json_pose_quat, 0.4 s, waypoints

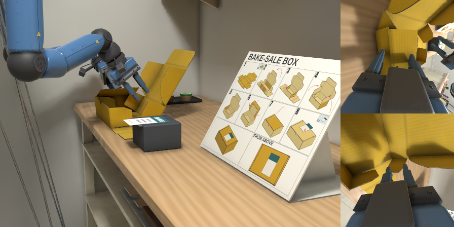R 442 -51 973, 59 -4 -81, 81 -5 59, 32. L 433 176 951, 23 -67 -71, -28 -74 61, 67. Base. Camera -77 -1403 1196, 41 89 -20, 91 -42 -1
{"right": {"position": [0.442, -0.051, 0.973], "rotation": [0.225, 0.692, 0.653, 0.211], "gripper": 0.032}, "left": {"position": [0.433, 0.176, 0.951], "rotation": [0.347, 0.920, -0.092, 0.160], "gripper": 0.067}, "base": [0.000, 0.000, 0.000]}

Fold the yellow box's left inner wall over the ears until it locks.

{"right": {"position": [0.490, -0.066, 0.977], "rotation": [0.296, 0.665, 0.628, 0.275], "gripper": 0.000}, "left": {"position": [0.434, 0.177, 0.949], "rotation": [0.345, 0.921, -0.090, 0.158]}}
